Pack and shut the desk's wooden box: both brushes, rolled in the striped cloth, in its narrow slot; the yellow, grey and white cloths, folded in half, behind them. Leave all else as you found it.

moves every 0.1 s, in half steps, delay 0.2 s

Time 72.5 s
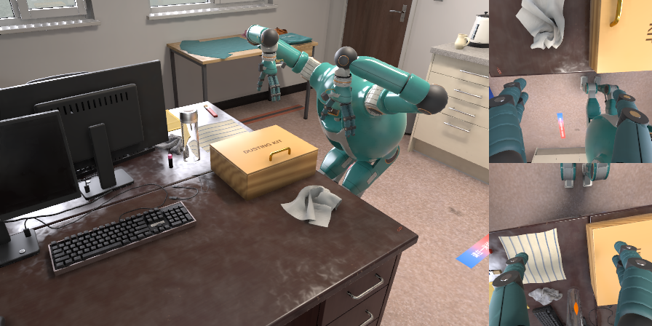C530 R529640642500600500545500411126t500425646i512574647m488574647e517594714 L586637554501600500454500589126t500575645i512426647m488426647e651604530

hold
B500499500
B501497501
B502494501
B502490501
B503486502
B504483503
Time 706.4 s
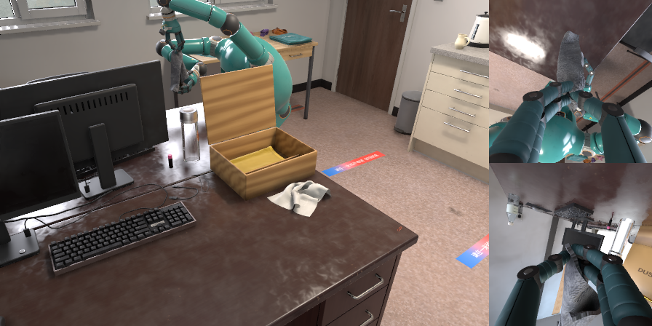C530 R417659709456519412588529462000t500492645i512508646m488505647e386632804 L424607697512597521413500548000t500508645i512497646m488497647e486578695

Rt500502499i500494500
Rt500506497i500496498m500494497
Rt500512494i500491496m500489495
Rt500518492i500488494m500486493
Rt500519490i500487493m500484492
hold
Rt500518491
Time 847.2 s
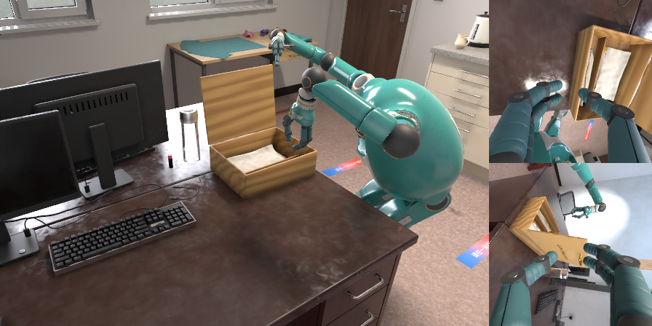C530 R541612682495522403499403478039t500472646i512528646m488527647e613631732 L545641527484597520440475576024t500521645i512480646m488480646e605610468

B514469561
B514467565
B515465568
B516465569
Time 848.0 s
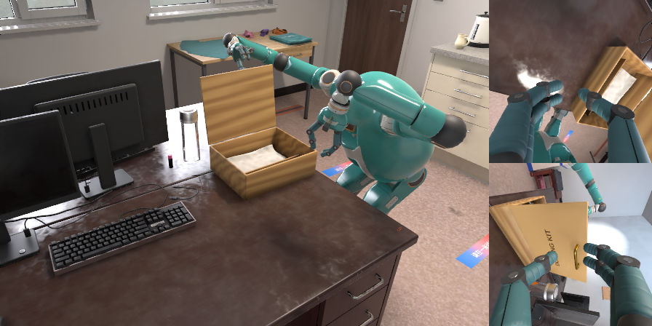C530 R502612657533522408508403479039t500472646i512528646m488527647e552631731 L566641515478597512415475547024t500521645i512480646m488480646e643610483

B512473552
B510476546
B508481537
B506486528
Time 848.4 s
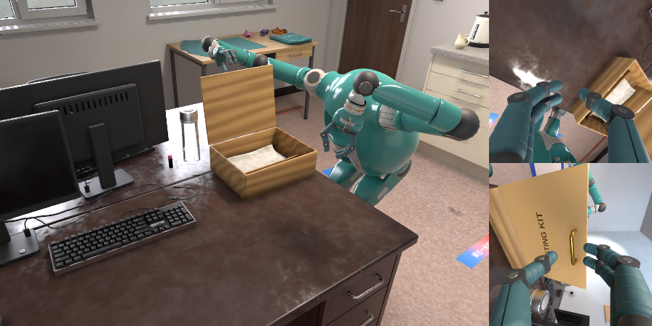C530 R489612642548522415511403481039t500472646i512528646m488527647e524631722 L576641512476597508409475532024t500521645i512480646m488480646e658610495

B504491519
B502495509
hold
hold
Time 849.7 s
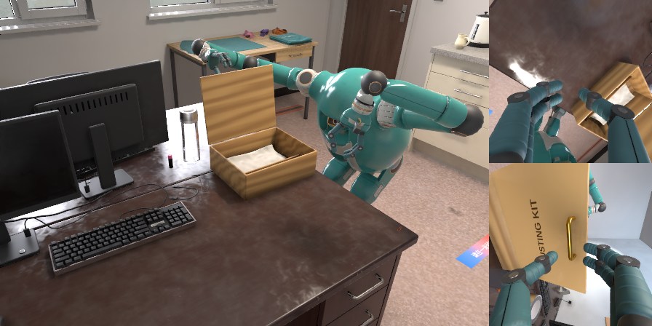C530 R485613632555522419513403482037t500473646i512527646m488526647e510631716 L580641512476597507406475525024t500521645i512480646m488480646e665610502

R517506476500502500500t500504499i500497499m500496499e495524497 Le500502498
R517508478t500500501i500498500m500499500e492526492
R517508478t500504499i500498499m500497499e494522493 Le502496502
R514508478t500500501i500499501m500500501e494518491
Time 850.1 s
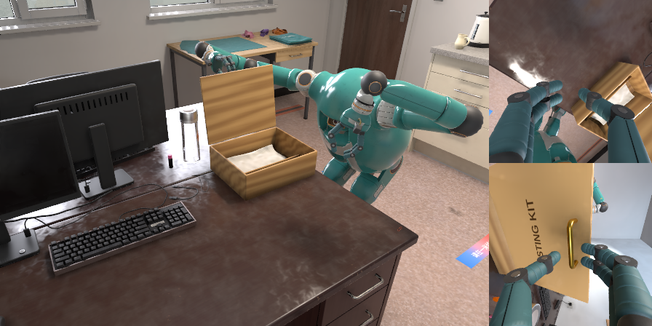C530 R489614627554522419513403481030t500477645i512524646m488523646e510635716 L580641512476597507406475525024t500521645i512480646m488480646e665610502

R511502485t500503499i500499500m500498500e494512491
R508502490t500498501i500500501m500500501e497512495
Re497510495
R500500498m500501500
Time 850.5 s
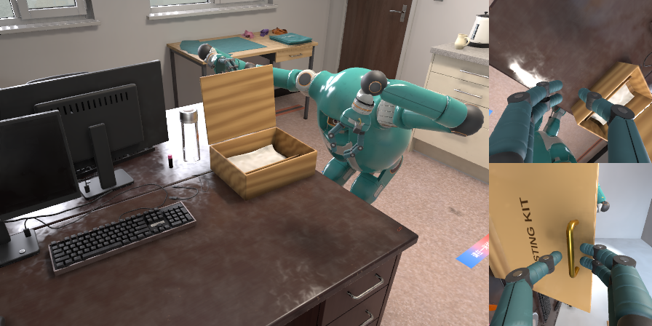C530 R493616623554523419513403481026t500479645i512522646m488522646e509639715 L580641512476597507406475525024t500521645i512480646m488480646e665610502

hold
hold
Rt500501500i500499500m500499500
R503502495m500499500
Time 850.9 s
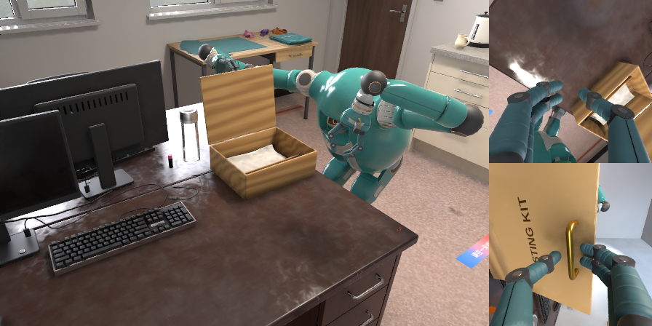C530 R493616622554523419513403481028t500477646i512522647m488522646e508641714 L580641512476597507406475525024t500521645i512480646m488480646e665610502

R506502492i500499500
R506502490i500499500e496512493
R506502490e493516487
R506504490t500503499i500499500m500499500e496516491
R506502492t500501500i500499500e496514491
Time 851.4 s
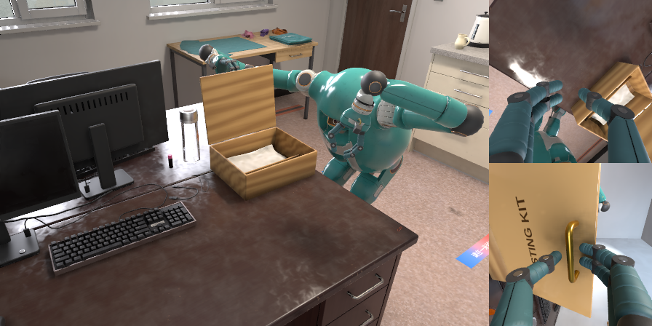C530 R494616621554522419512403481026t500478646i512521647m488521646e508642713 L580641512476597507406475525024t500521645i512480646m488480646e665610502

R506502492m500499500e496512491
hold
R502502498
hold
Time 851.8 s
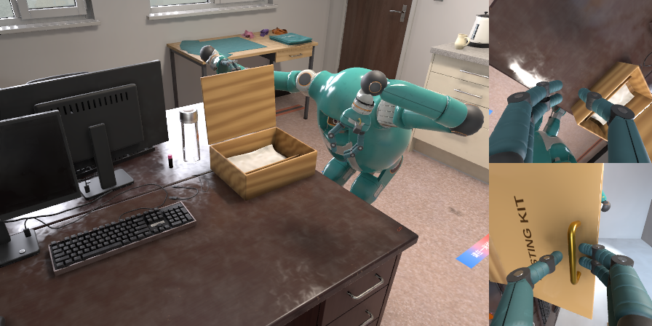C530 R495617619554523419513403481024t500479646i512520646m488520646e507645711 L580641512476597507406475525024t500521645i512480646m488480646e665609502

hold
Rt500506500i500495500m500496500
hold
Rt500506500i500495500m500496500
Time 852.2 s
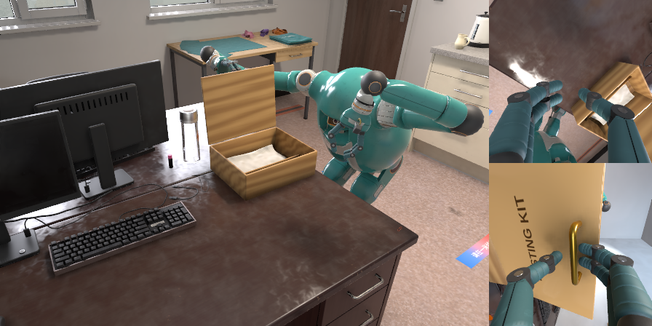C530 R495617619554523419513403481024t500479646i512520646m488520646e507645711 L580641512476597507406475525024t500521645i512480646m488480646e665609502

Rt500506500i500495500m500496500
Rt500505500i500495500m500496500
Rt500506500i500495500m500496500
Rt500506500i500495500m500496500
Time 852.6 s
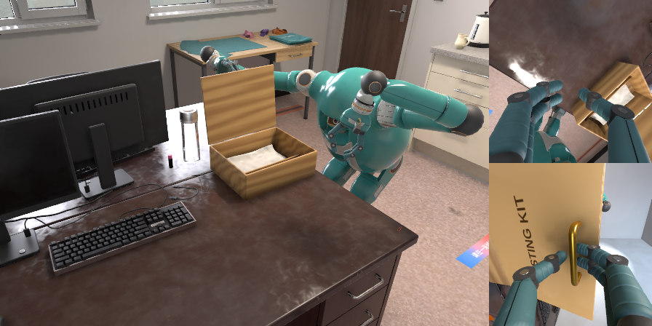C530 R495617619554523419513403481010t500487646i512514647m488515646e507645711 L580641512476597507406475525024t500521645i512480646m488480646e665609502

Rt500506500i500495500m500496500
Ri500495500m500496500
Ri500495500m500496501
Rm500496501
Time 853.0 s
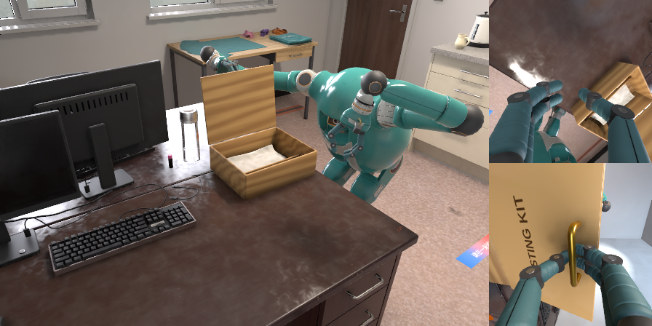C530 R495617619554523419513403481000t500494646i512508647m488510646e507645711 L580641512476597507406475525024t500521645i512480646m488480646e665609502

Ri500499500m500500499
Rt500505497i500496498m500497498
Rt500509495i500492496m500494497
Rt500521487i500483491m500484492
Rt500514492i500488494m500490495
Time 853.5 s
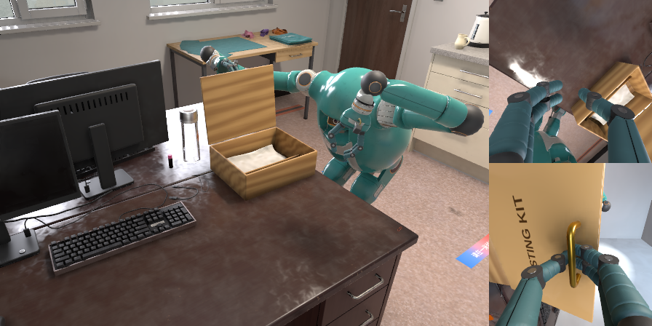C530 R495617619554523419513403481000t500496645i512505647m488506646e507645711 L580641512476597507406475525024t500521645i512480646m488480646e665609502

Rt500515493m500491496
Rt500520488i500484492m500487493
R503498495
R506496490502500502500t500520488e493506485
R511494483505500503500e489506478
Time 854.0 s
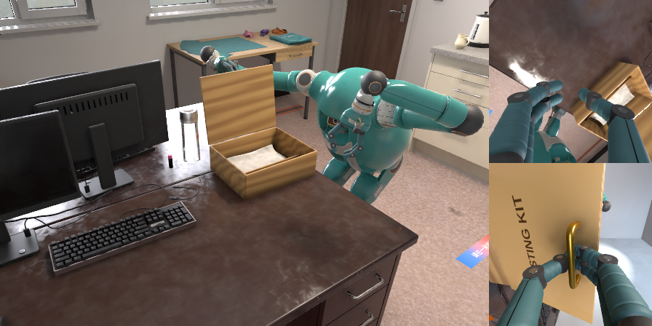C530 R495617619554523419513403481000t500499644i512502646m488504645e507645711 L580641512476597507406475525024t500521645i512480646m488480646e665609502

R514494478507500505500e489496480
R519492473507500505500
R520492471507500505500
R520494469510500506500
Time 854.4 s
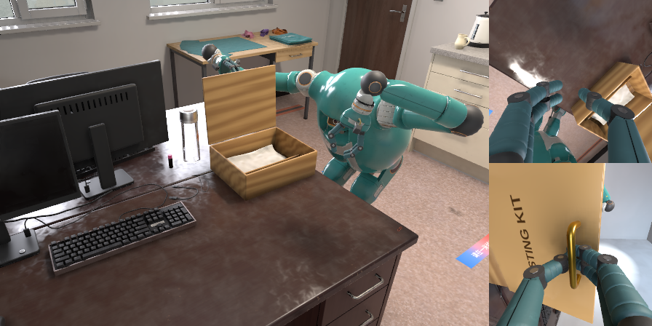C530 R498616615553527420515404477000t500500644i512502646m488503645e505646708 L580641512476597507406475525024t500521645i512480646m488480646e665610502

R522494468510500506500
R522494468508500506500
R522496468508500506500
R522498470510500506500
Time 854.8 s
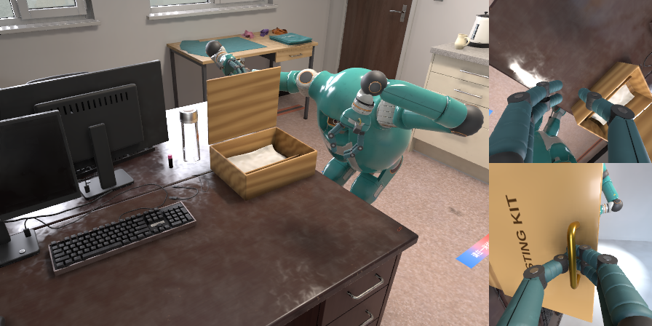C530 R502615608552535422519406471000t500500644i512502646m488503645e503643703 L580641512476597507406475525024t500521645i512480646m488480646e665610502

R522498470510500506500
R522500470512500508500
R522500468512500509500
R522502468512500509500
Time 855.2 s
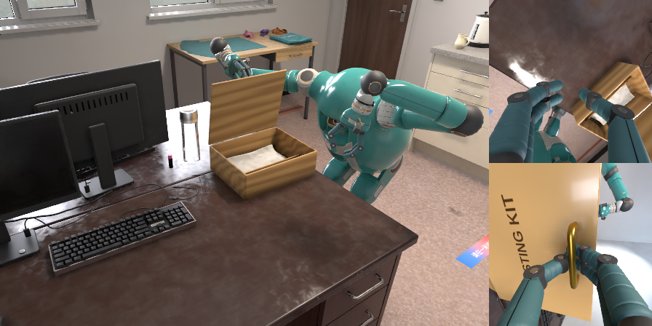C530 R507615601550542425523409465000t500500644i512502646m488503645e501640698 L580641512476597507406475525024t500521645i512480646m488480646e665610502

R522502470512500508500e494476475
R522504470512500508500
R520506471512500509500
R520506471512500509500
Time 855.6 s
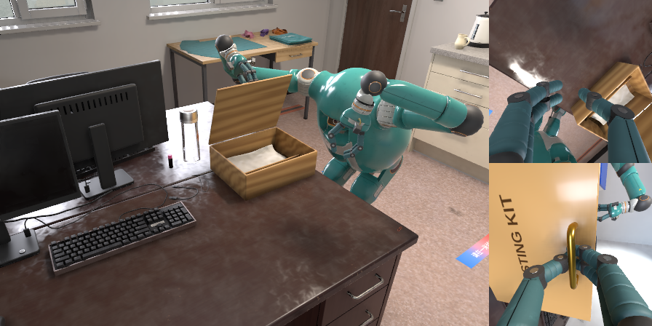C530 R511616595547553429529415456000t500500644i512502646m488503645e499635691 L580641512476597507406475525024t500521645i512480646m488480646e665610502

R520506471512500508500
R519506475510500508500
R516504480510500508500
R513502487507500505500
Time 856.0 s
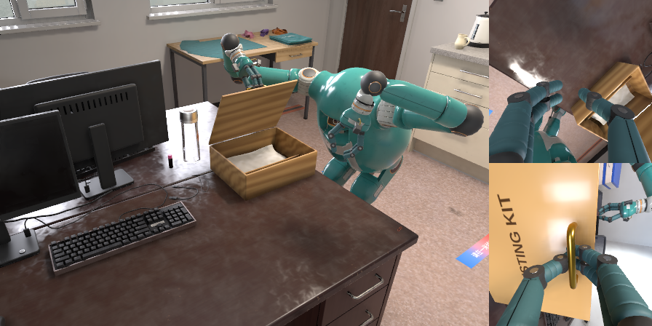C530 R515619588544562435534421449000t500499644i512502646m488503645e498631683 L580641512476597507406475525024t500521645i512480646m488480646e665609502

R510502490505500503500
hold
hold
hold
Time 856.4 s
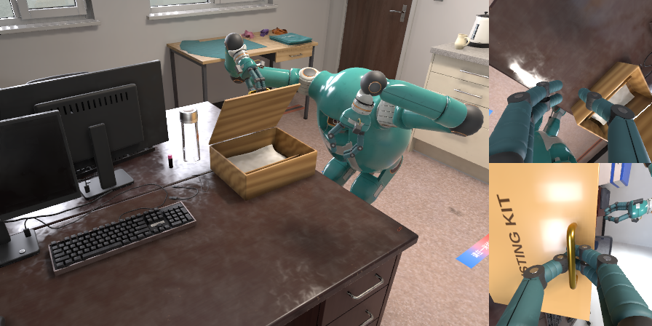C530 R517620585542567438537425445000t500499644i512502646m488503645e498629678 L580641512476597507406475525024t500521645i512480646m488480646e665609502

R503498497
R506500492502500502500
R511502487505500505500
R515504484508500506500
R516508480510500506500
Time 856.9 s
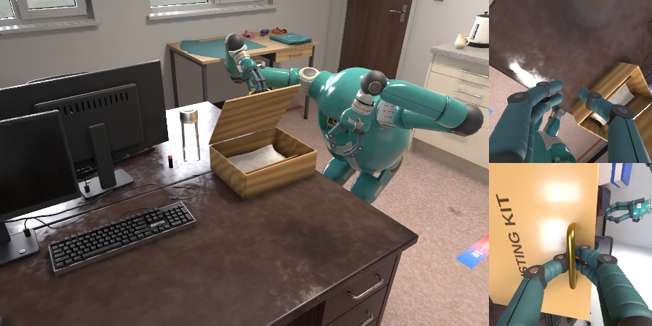C530 R518621585541567439537426444000t500499644i512502646m488503645e498629677 L580641512476597507406475525024t500521645i512480646m488480646e665609502

R519512475512500508500
R519512475512500509500
R519514475512500509500
R519514475512500508500
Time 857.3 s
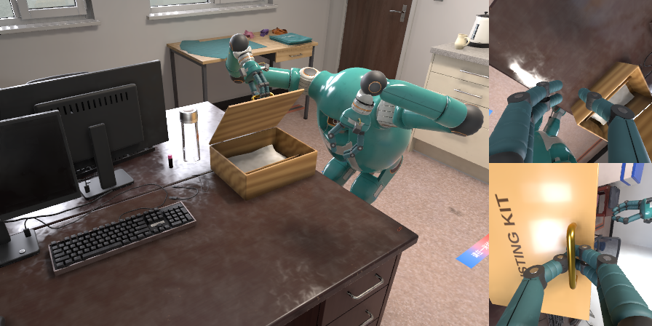C530 R521623580538573444541432439000t500499644i512502646m488503645e498627671 L580641512476597507406475525024t500521645i512480646m488480646e665609502

R519516475512500508500
R519516477510500508500
R517518478510500510500
R517520478512500509500
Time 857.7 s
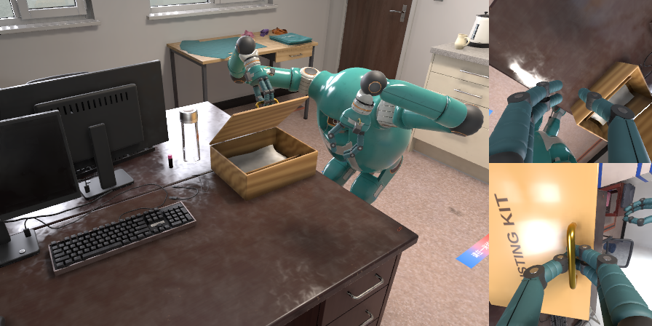C530 R524628575533580451545441433000t500499644i512502646m488503645e498624663 L580641512476597507406475525024t500521645i512480646m488480646e665609502

R517520478512500508500
R516520480512500508500e509484469
R516522480512500508500
R516522480512500509500
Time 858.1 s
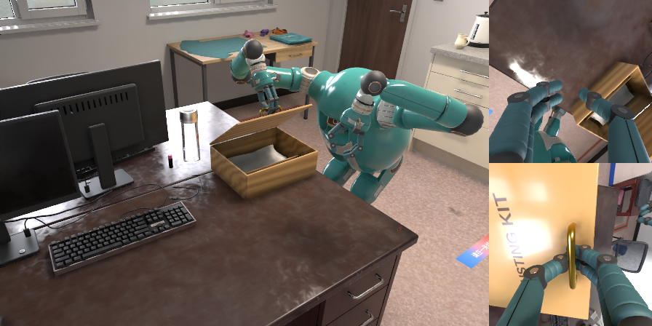C530 R527633570528586458548449428000t500499644i512502646m488503645e500623656 L580641512476597507406475525024t500521645i512480646m488480646e665609502

R516524480512500509500
R514524482512500508500
R514524482512500508500
R514526482512500508500
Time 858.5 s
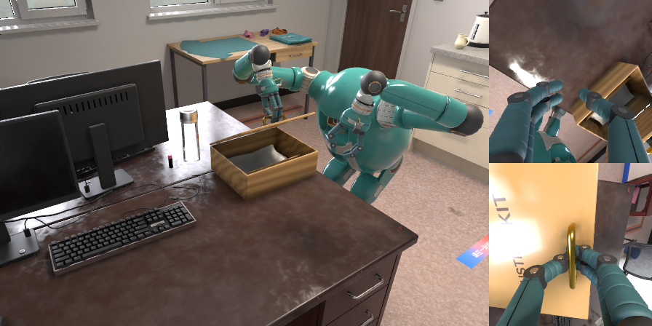C530 R530638566523591466551459424000t500499644i512502646m488503645e502620649 L580641512476597507406475525024t500521645i512480646m488480646e665609502

R512528483510500510500
R513528485510500510500
R511528485512500508500
R511528485512500508500
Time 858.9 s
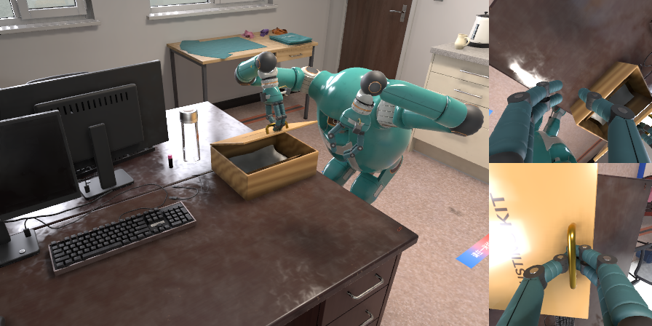C530 R533644563517595474553469421000t500499644i512502646m488503645e505620642 L580641512476597507406475525024t500521645i512480646m488480646e665609502

R511530487512500508500
R509530488512500508500
R509530488512500509500
R510532490512500509500
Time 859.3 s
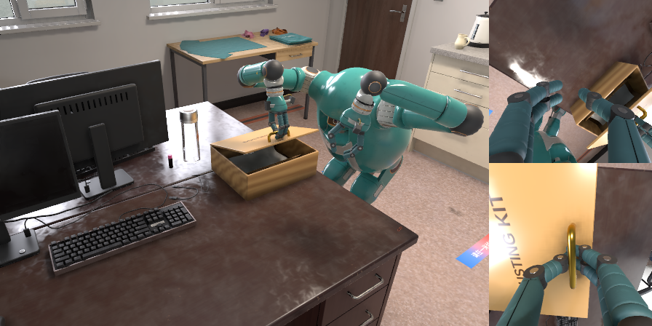C530 R534651560511598483554479418000t500499644i512502646m488503645e507620636 L580641512476597507406475525024t500521645i512480646m488480646e665609502

R508532490512500508500
R508528492510500506500
R507524494510500506500
R505518495507500505500
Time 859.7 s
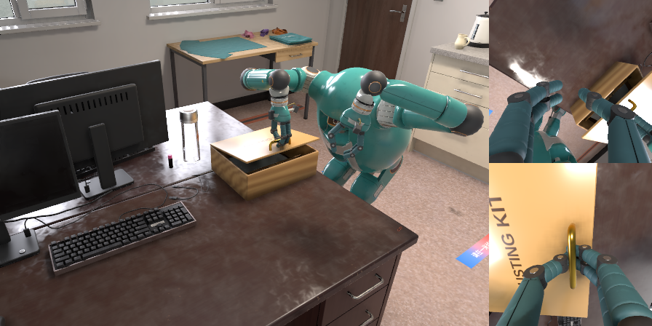C530 R536658558506600492555490417000t500499644i512502646m488503645e511622630 L580641512476597507406475525024t500521645i512480646m488480646e665609502

R503510497505500503500
R503504497
hold
R502500500
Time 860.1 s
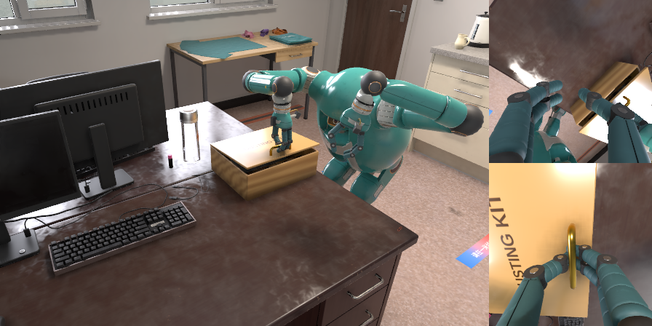C530 R536662557502600497555497417000t500499644i512502646m488503645e513622627 L580641512476597507406475525024t500521645i512480646m488480646e665609502

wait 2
R502500500
R503502497500500502500
R503504497502500502500e503494497
R502504500
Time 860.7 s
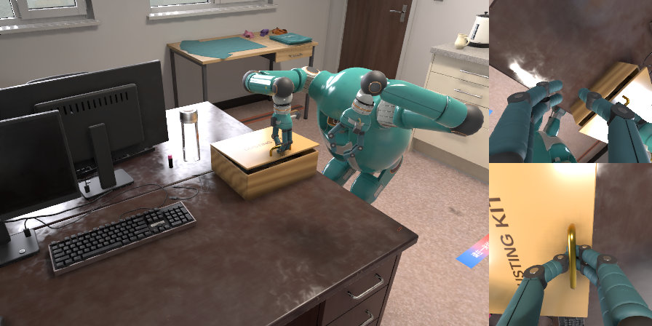C530 R536663557502600497555497417000t500499644i512502646m488503645e513623626 L580641512476597507406475525024t500521645i512480646m488480646e665609502

R502504500
R502506500
R502506498502500502500
R502506498
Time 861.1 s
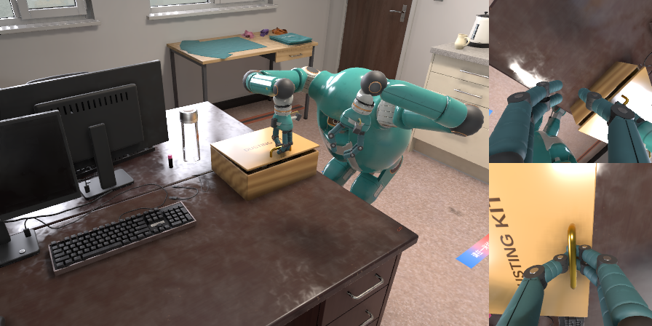C530 R537664557501600498555498417000t500499644i512502646m488503644e513622626 L580641512476597507406475525024t500521645i512480646m488480646e665610502

R502504500
R502504500
R502506500
R502506500
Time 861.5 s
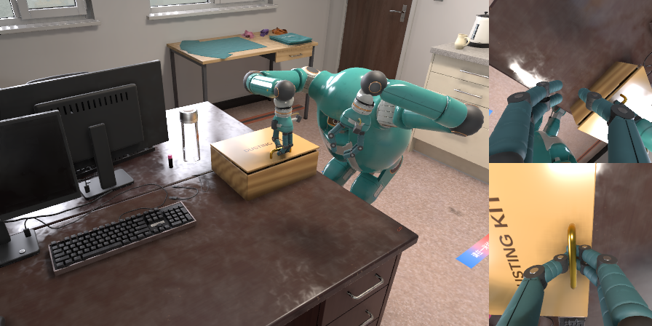C530 R537665557500600499555499416000t500500644i512502646m488503645e513623625 L580641512476597507406475525024t500521645i512480646m488480646e665610502

R500504500
R500504500
R500506500
R500506500
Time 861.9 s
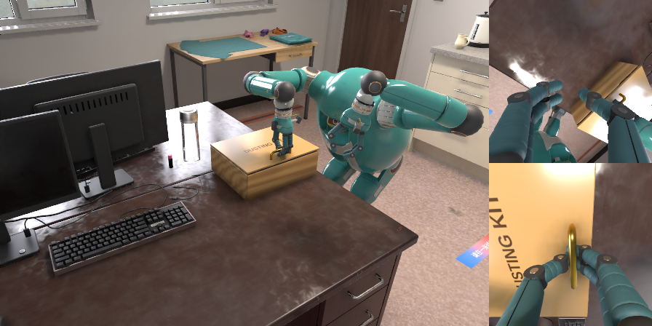C530 R537666557500600499555499416000t500500644i512502646m488503645e513623625 L580641512476597507406475525024t500521645i512480646m488480646e665610502

hold
hold
hold
hold
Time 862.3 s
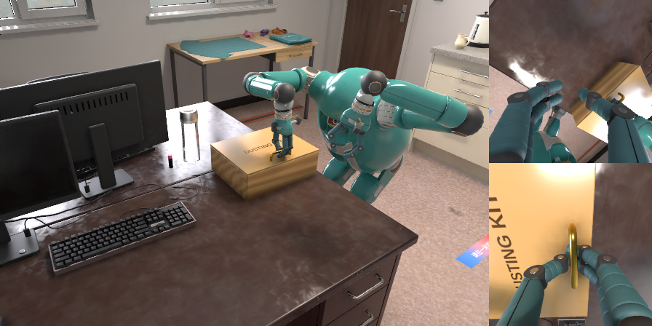C530 R537668557500600499555499417000t500500644i512502646m488503645e513624625 L580641512476597507406475525024t500521645i512480646m488480646e665610502

R500500500
R500502500
R500504500
hold
R500496500
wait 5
R502502500t500511493i500490495m500492497
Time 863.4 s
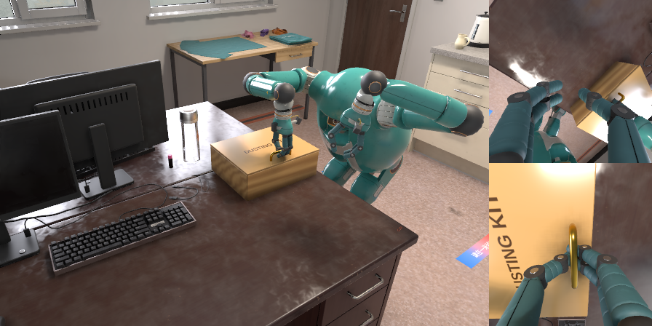C530 R537668557500600499555499416000t500500644i512502646m488503645e513624625 L580641512476597507406475525024t500521645i512480646m488480646e665610502

Rt500500499i500498499m500500501
Rt500491501i500506500m500508501
Rt500483501i500515501m500516501
Rt500481501i500520501m500517501
Rt500481501i500517501m500515501
Rt500485500i500514500
Rt500489500i500510500
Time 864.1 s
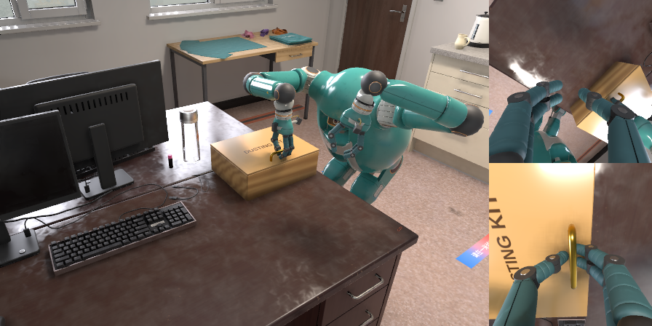C530 R537667556500600499555499417012t500485645i512514646m488516646e513624625 L580641512476597507406475525024t500521645i512480646m488480646e665610502

Ri500507500m500503500
Rt500501500
Rt500504500
Rt500507499i500495499m500495499
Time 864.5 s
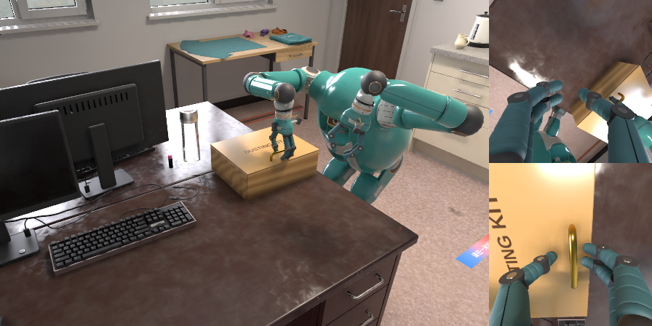C530 R537667557500600499555499417038t500470645i512527646m488523646e513624625 L580641512476597507406475525024t500521645i512480646m488480646e665610502

Rt500515496i500487497m500487497
Rt500522492i500480495m500482495
Rt500517494m500488496
Rt500489504i500508503m500511503
